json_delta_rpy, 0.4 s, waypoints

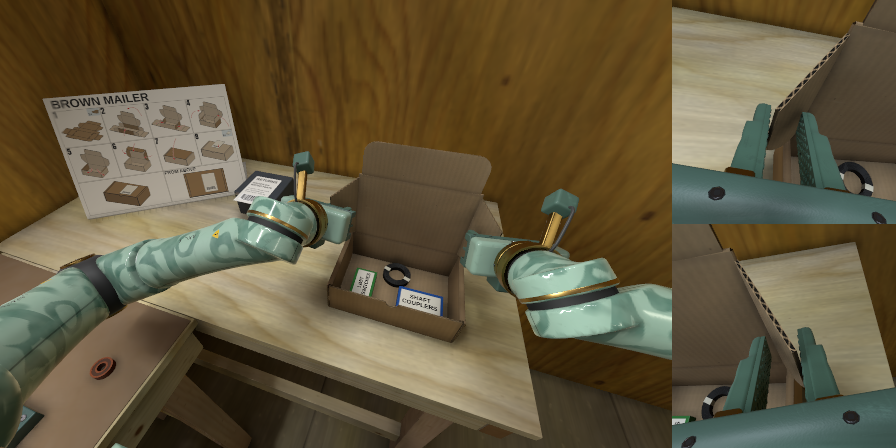R 531 -128 153, 87 11 -49, 12 -99 -1, 24. L 536 128 152, 86 -14 -49, -16 -99 1, 23. Base. Head 16 42. Camera 154 23 479, 71 20 -68, 28 -96 0

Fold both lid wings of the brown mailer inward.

{"right": {"position": {"x": -10.0, "y": 25.0, "z": -1.4}, "rotation": {"roll": -0.8, "pitch": 2.2, "yaw": -8.1}}, "left": {"position": {"x": -9.8, "y": -23.5, "z": -2.1}, "rotation": {"roll": 0.9, "pitch": 3.2, "yaw": 8.4}, "grip": 0.20}, "base": {"forward": 0.0, "left": -0.1, "turn_left": 0.0}}
